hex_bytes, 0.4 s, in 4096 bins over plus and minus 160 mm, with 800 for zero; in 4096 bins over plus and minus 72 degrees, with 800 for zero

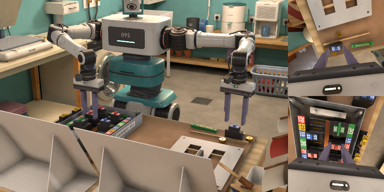R -238 670 1619, 0 100 0, -89 0 46, 41. L 369 651 1507, 0 100 0, -83 0 55, 58. Base. Camera 749, 0 34 94, 100 1 0

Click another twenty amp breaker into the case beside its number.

800803905800800800C168008008008008008008BA800800800
